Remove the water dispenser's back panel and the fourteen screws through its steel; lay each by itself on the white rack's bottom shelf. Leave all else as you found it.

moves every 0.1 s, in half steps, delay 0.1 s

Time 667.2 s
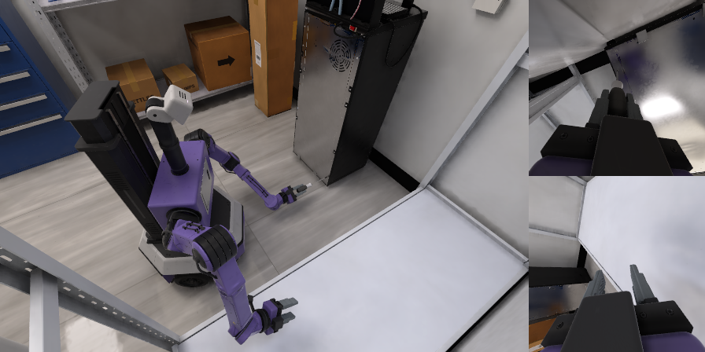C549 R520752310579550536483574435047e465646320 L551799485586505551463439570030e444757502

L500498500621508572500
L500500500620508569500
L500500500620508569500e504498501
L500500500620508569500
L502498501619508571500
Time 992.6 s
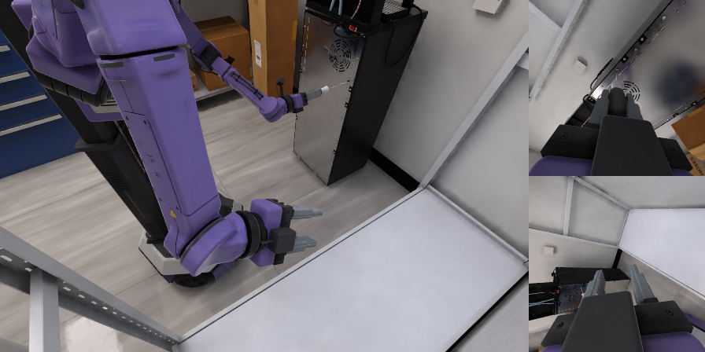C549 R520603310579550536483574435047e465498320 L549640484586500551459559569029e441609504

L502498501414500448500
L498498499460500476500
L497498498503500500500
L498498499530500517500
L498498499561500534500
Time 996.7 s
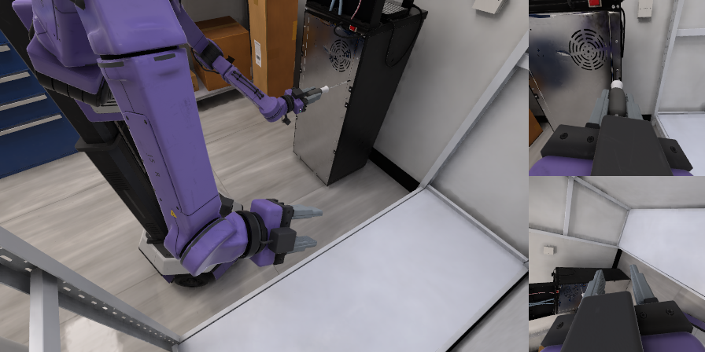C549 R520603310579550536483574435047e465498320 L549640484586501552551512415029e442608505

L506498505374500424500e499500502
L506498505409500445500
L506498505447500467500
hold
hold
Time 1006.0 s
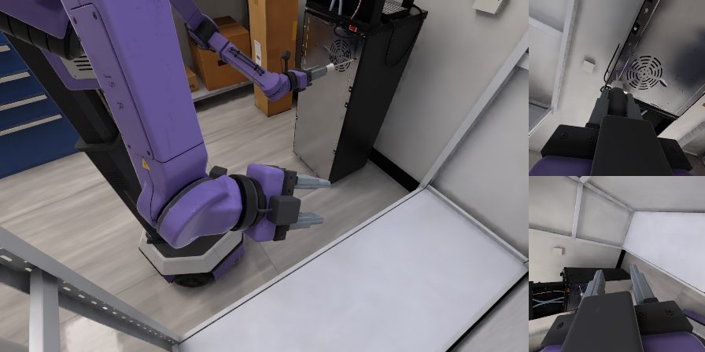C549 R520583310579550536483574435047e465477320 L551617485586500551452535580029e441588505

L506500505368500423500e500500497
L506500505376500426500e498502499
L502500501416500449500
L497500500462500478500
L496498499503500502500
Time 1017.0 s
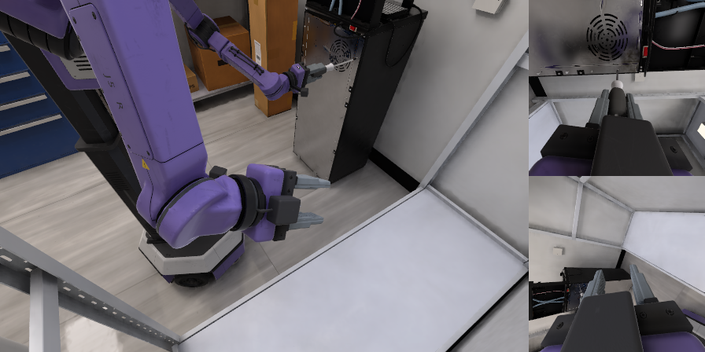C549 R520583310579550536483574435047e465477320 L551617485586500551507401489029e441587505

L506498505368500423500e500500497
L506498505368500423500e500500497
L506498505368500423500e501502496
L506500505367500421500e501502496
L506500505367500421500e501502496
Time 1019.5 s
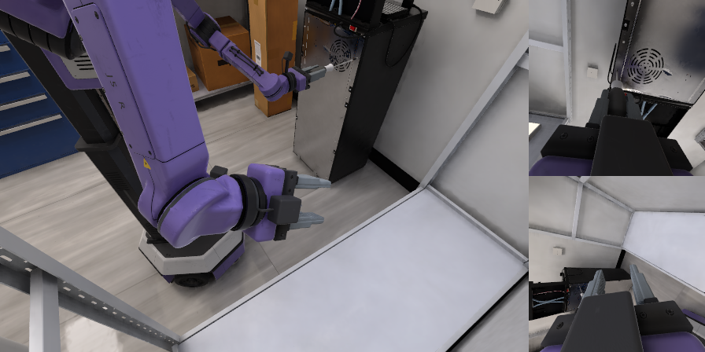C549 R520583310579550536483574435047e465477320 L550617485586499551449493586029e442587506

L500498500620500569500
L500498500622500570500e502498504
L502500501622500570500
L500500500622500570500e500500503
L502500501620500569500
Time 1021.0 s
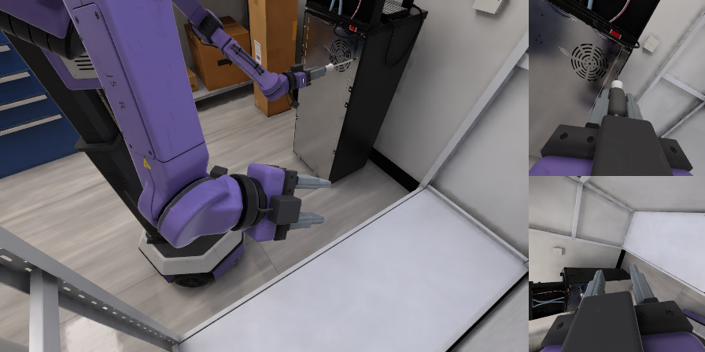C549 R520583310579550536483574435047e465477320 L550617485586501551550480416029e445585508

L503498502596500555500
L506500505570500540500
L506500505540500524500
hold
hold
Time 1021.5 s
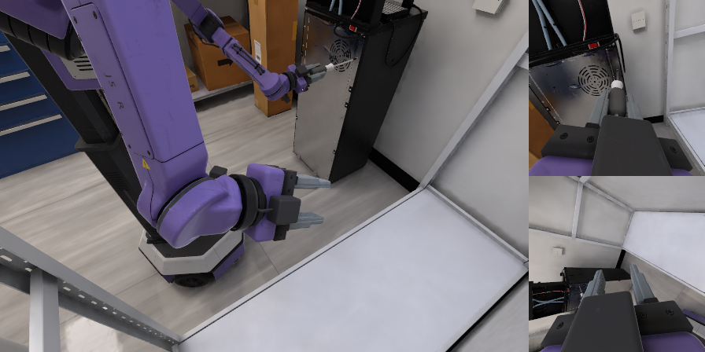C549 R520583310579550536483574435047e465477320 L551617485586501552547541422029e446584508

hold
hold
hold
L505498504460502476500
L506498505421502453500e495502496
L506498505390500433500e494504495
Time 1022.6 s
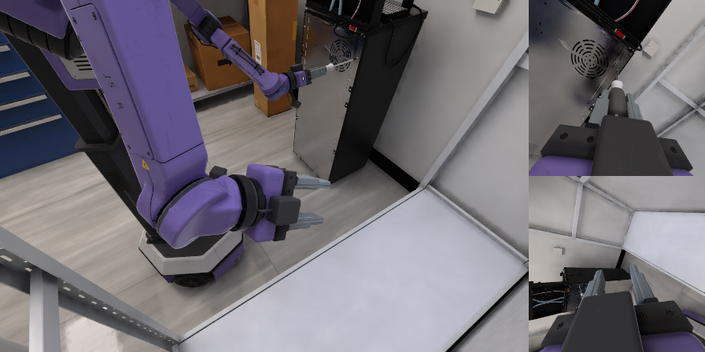C549 R520583310579550536483574435047e465477320 L550617485586501551545451425029e444585507

L506498505367500421500e498504496
L506498505368500423500e498504496
L506500505368500423500e498504496
L506500505367500421500e498504496
L506500505367500421500e499504494
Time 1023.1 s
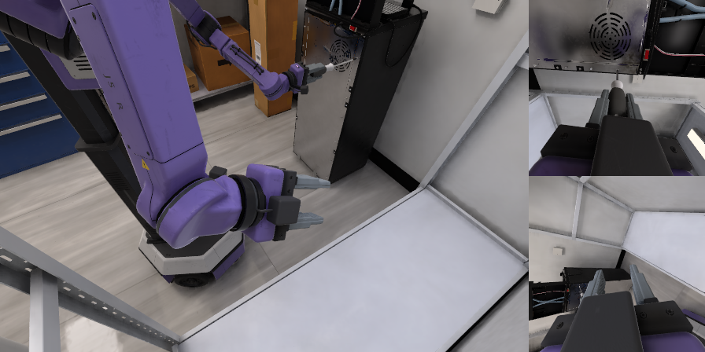C549 R520583310579550536483574435047e465477320 L550617485586501551502400498029e443586507

L506500505367500421500e499502494
L506498505368500423500e499502494
L506500505368500423500e501502496
L506500505368500423500e500504497
L506500505367500421500e500504497
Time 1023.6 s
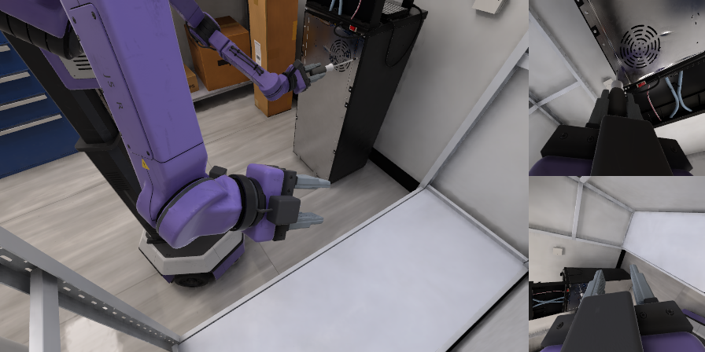C549 R520583310579550536483574435047e465477320 L550617485586500551457446573029e442587506

L506498505367500421500e500502497
L506498505367500421500e500502497
L506498505368500423500e498502496
L506500505368500423500e498502496
L506500505367500421500e500500497
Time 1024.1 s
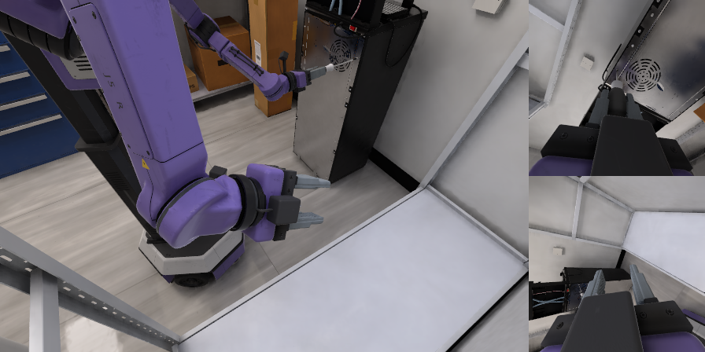C549 R520583310579550536483574435047e465477320 L550617485586499551454545577029e442587506

L505500504375500427500e500500497
L502500501414500448500
L498498499460500476500
L497498498502500501500
L498498499530500517500
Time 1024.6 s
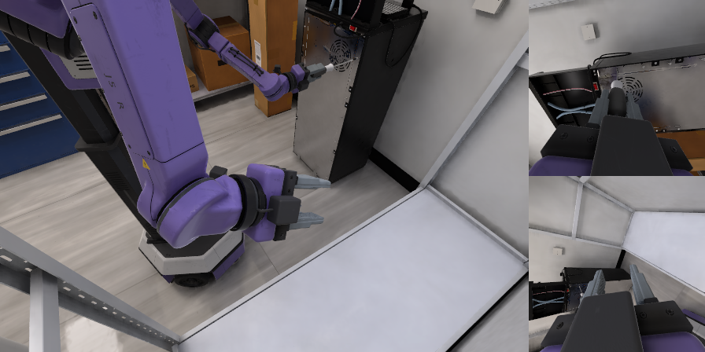C549 R520583310579550536483574435047e465477320 L550617485586500552485595526029e441588505

L498500499561500534500e500502500
L500500500587500550500
L500500500606500562500
L500498500617500567500e502498501
L500498500620500569500
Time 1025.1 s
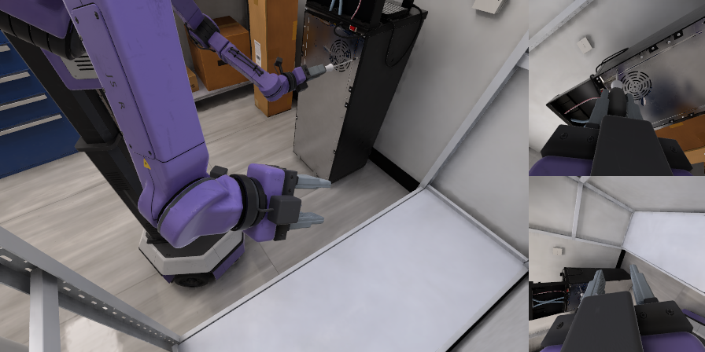C549 R520583310579550536483574435047e465477320 L550617485586499552464571561029e442588505

L500500500620500569500e499500502
L500500500620500569500
L500500500620500569500e500498503
L502498501622500570500
L500498500622500570500e500498503
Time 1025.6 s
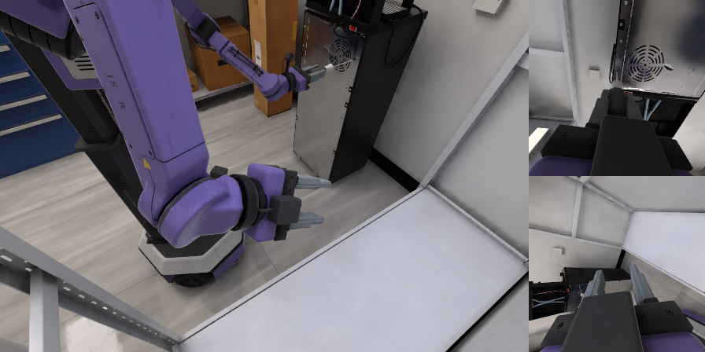C549 R520583310579550536483574435047e465477320 L550617485586499551450484585029e442587506

L500500500622500570500
L500500500620500569500e499498502
L500500500620500569500
L502498501620500569500
L500498500620500569500e502498504
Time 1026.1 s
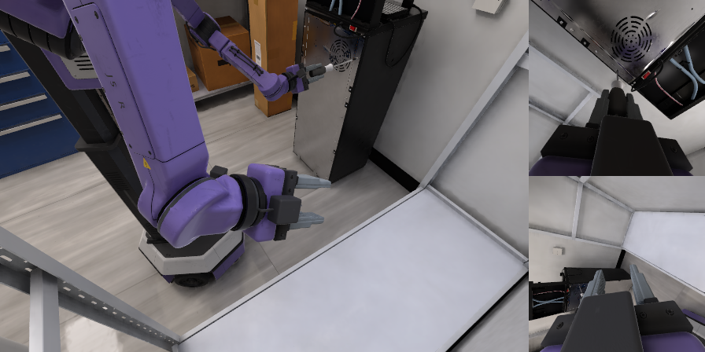C549 R520583310579550536483574435047e465477320 L550617485586500551474414544029e442587506

L500498500622500570500
L500498500622500570500e500500503
L502500501622500570500
L500500500620500569500e502498501
L500500500620500569500
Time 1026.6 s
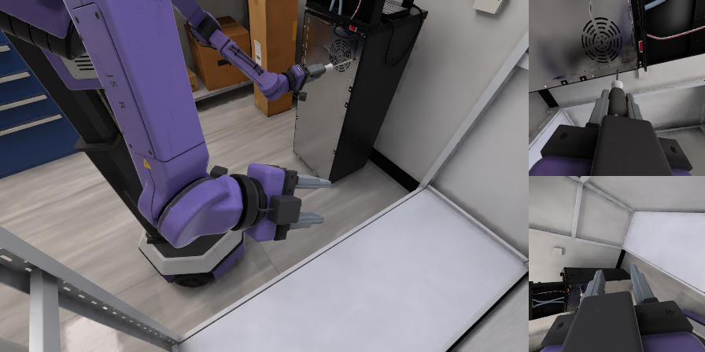C549 R520583310579550536483574435047e465477320 L550617485586500551525413458029e443586507

L500498500620500569500
L502498501622500570500e503496502
L500498500622500570500
L502498501617500567500
L503498502596500555500e504498501
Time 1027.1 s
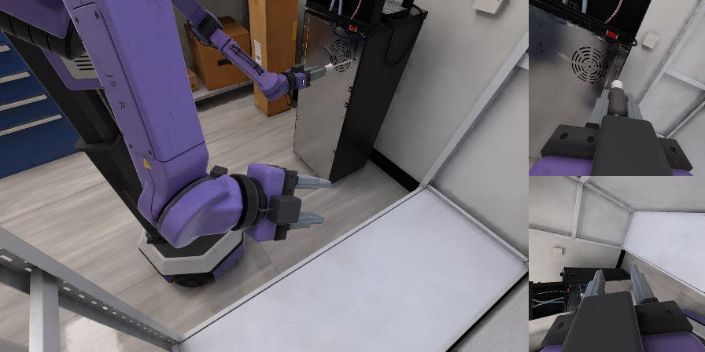C549 R520583310579550536483574435047e465477320 L550617485586501551551490415029e444585508

L506500505570500540500
L505500504541500522500
hold
hold
hold
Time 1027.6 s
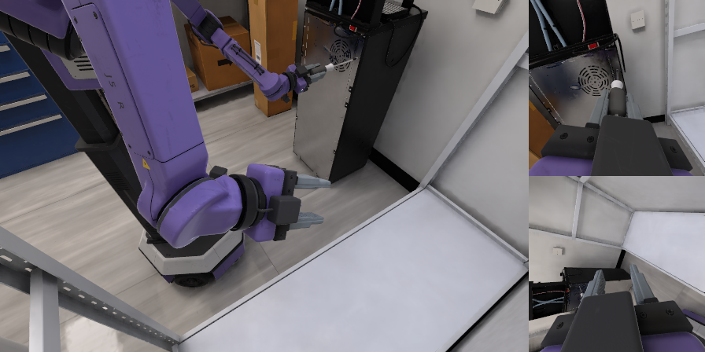C549 R520583310579550536483574435047e465477320 L550617485586501552547543422029e445585508

hold
hold
L505498504460502476500
L506498505421502453500e496500499
L506498505389502432500e495502496
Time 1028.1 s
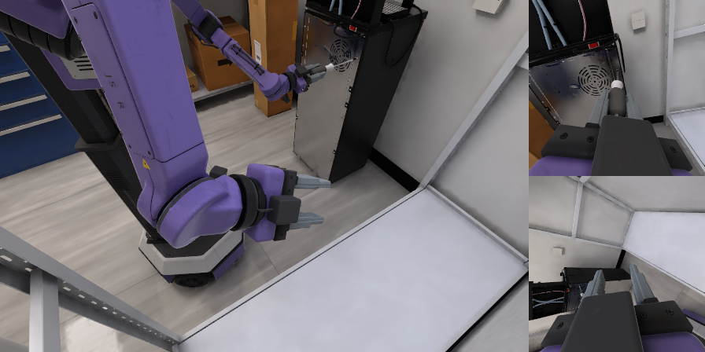C549 R520583310579550536483574435047e465477320 L550617485586501552548534419029e445585508

L506498505376500426500e495504496
L508498503371500422500e497504498
L506498505368500423500e497504498
L506498505367500421500e497502498
L506498505367500421500e497502498
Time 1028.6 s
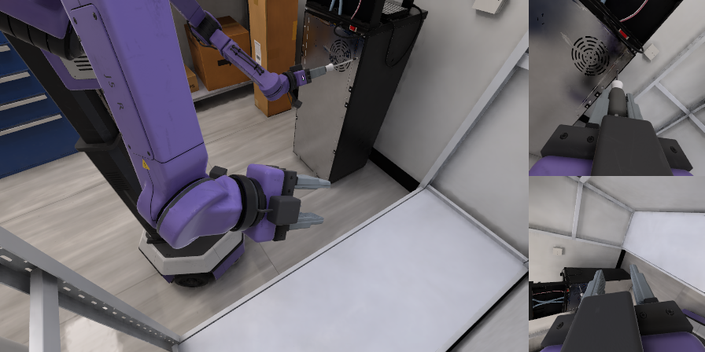C549 R520583310579550536483574435047e465477320 L550617485586501551542442430029e444586507

L506500505368500420500e498502496
L506500505368500420500e498504496
L506498505368500420500e497502498
L506498505367500421500e497502498
L506498505368500423500e500502497
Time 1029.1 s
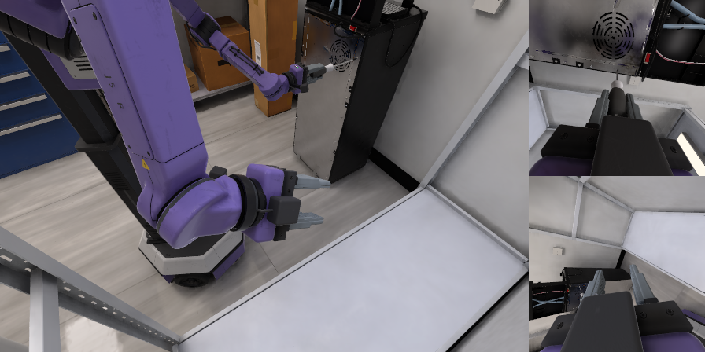C549 R520583310579550536483574435047e465477320 L550617485586500551496400507029e443586506

L506498505368500423500e500502497
L506500505368500423500e500502497
L506500505367500421500e498502496
L506500505367500421500e498502496
L506500505367500421500e500502497
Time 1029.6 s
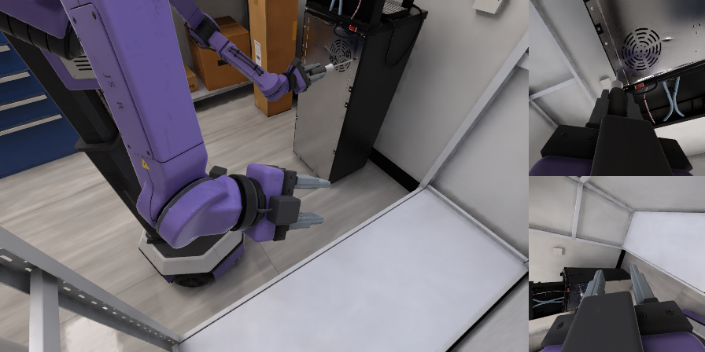C549 R520583310579550536483574435047e465477320 L550617485586500551457446572029e442587506

L506500505367500421500e500502497
L506500505367500421500e500502497
L506500505368502423500e498500499
L506498505368502423500e498500499
L506498505368502423500e498500499
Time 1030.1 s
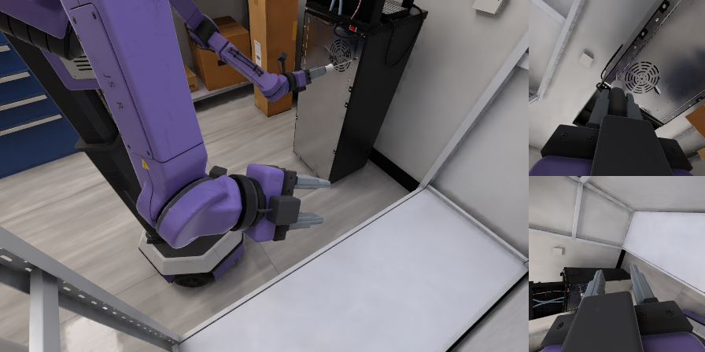C549 R520583310579550536483574435047e465477320 L550617485586499551457554573029e441588505

L508498503375500427500e500500497
L502498501414500448500
L498498499460500476500
L497500498503500500500
L498500499528500515500
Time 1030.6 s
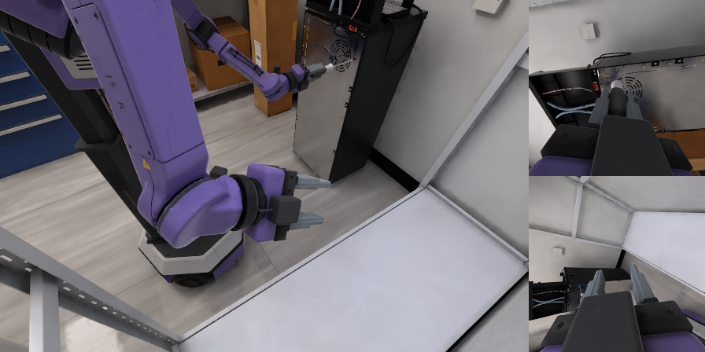C549 R520583310579550536483574435047e465477320 L550617485586500552484595526029e441588505

L498500499560500533500
L498498499587500550500e499500502
L500498500608500563500
L500498500617500567500e499502502
L500498500620500569500
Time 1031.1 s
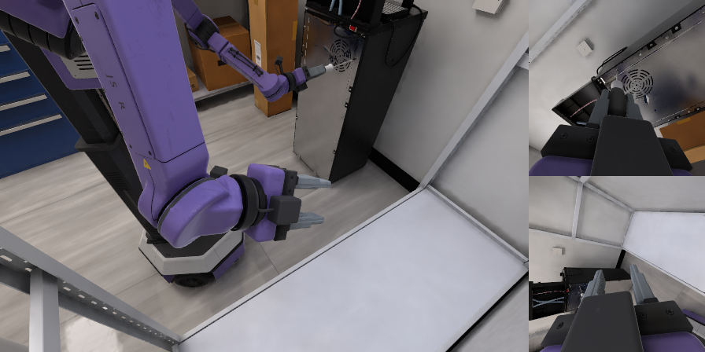C549 R520583310579550536483574435047e465477320 L550617484586499552461564566029e441588505

L500500500620500569500e500500503
L500498500620500569500
L500500500620500569500e500498503
L502498501620500569500
L500500500620500569500e499498502
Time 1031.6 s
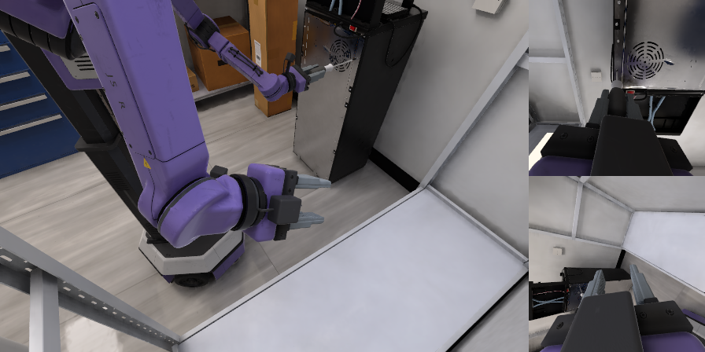C549 R520583310579550536483574435047e465477320 L550617484586499551450474583029e441588506

L500500500622500570500
L500500500622500570500
L500498500622500570500e500498503
L500498500620500569500
L499500502620500569500
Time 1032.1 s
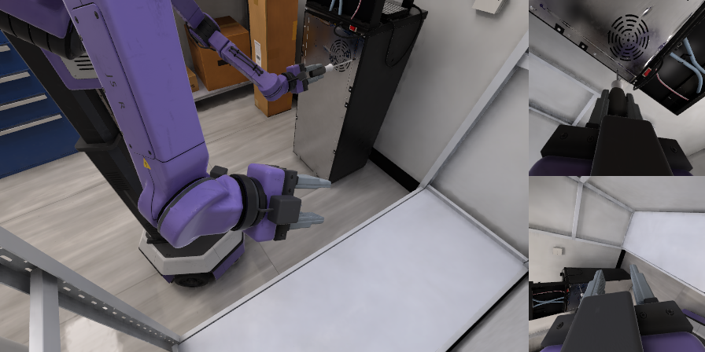C549 R520583310579550536483574435047e465477320 L550617484586500551483406530029e442587506

L499500502620500569500e500498503
L500498500620500569500
L500498500622500570500e500500500
L500498500622500570500
L500498500622500570500
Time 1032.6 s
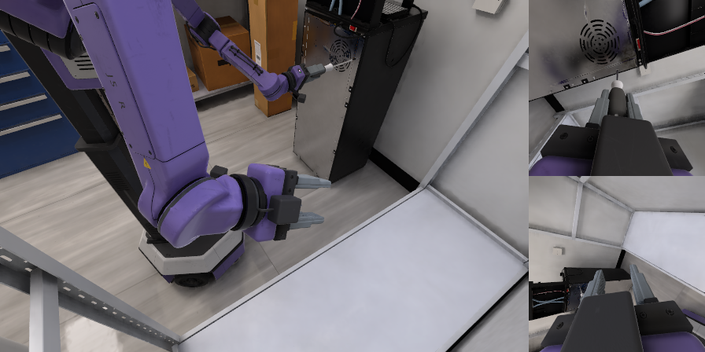C549 R520583310579550536483574435047e465477320 L550617484586500551529418451029e442586507

L500498500620500569500e504498501
L500498500620500569500
L500500500620500569500e503500500
L502500501617500567500
L503500502596500555500
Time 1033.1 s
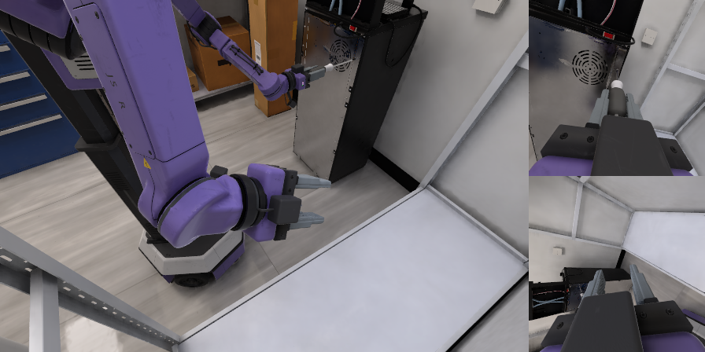C549 R520583310579550536483574435047e465477320 L550617484586501551551499414029e443586507

L506498505570500540500
L505498504541500522500
hold
L503498502508500503500
hold
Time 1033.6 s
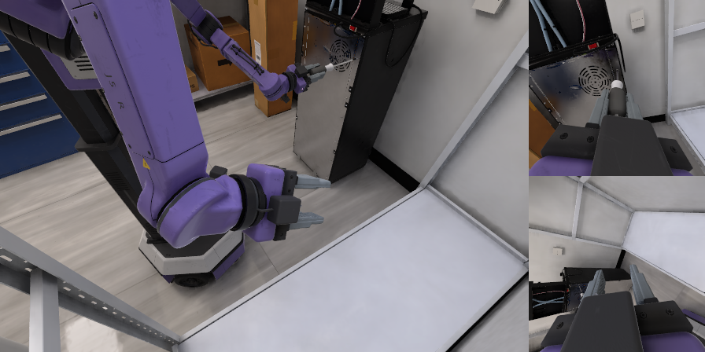C549 R520583310579550536483574435047e465477320 L550617485586501552546543422029e444585507

hold
hold
L505498504461500475500e495504496
L506498505422500451500
L506498505389500432500e494504495
L506498505376500426500e495502496
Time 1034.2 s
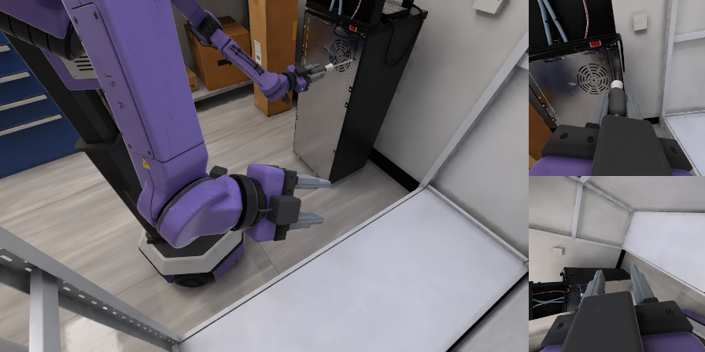C549 R520583310579550536483574435047e465477320 L550617485586501552550527417029e444586507

L506498505371500422500e495504496
L506500505370500421500e495502496
L506500505368500420500e497502498
L506498505368500420500e497502498
L506498505367500421500e497502498
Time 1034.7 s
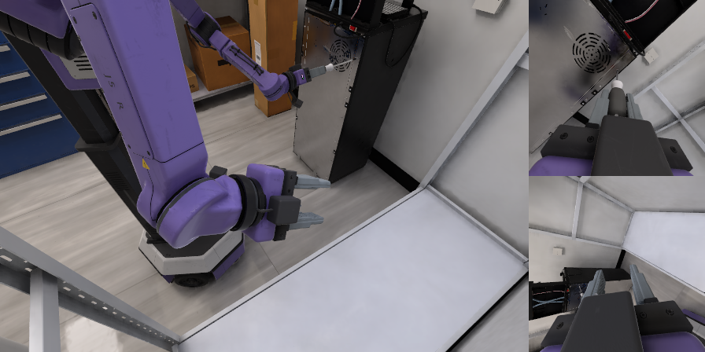C549 R520583310579550536483574435047e465477320 L550617485586500551539434435029e443586506

L506498505367500421500e497502498
L505498506367500421500e497502498
L505500506370500421500e498502499
L505500506368500423500e498502499
L506500505368500423500e500502497
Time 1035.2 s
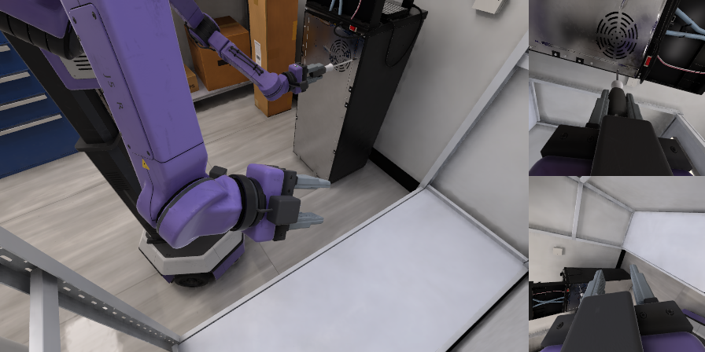C549 R520583310579550536483574435047e465477320 L550617485586500551491402516029e442587506

L506498505367500421500e500502497
L506500505367500421500e500502497
L506500505367500421500e500502497
L506500505368500423500e500502497
L506500505368500423500e500500497
